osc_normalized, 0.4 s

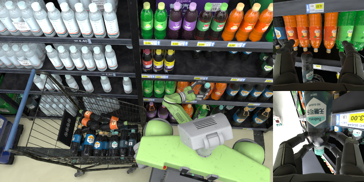R 532 -11 1089, 60 -80 -3, 79 60 13, 53, tips 18 -33 146, 18 37 146, -18 23 146, -18 -19 146. L 463 46 838, 99 2 -13, -2 100 3, 126, tips 18 73 147, 18 -73 147, -18 -73 147, -18 73 147. Base. Camera -257 151 2432, 44 17 -88, 27 -96 -5

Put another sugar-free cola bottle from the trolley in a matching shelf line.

[-0.061, 0.268, 0.603, -0.077, 0.152, 0.438, 0.39, 0.000, 0.000, 0.000, 0.000, 0.000, 0.000, 0.000, 0.000, 0.000, 0.000, 0.000, 0.000, -0.003, 0.437, 0.115, -0.401, 0.016, 0.558, -1.00, 0.000, 0.000, 0.000, 0.000, 0.000, 0.000, 0.000, 0.000, 0.000, 0.000, 0.000, 0.000, 0.000, 0.000, 0.000]
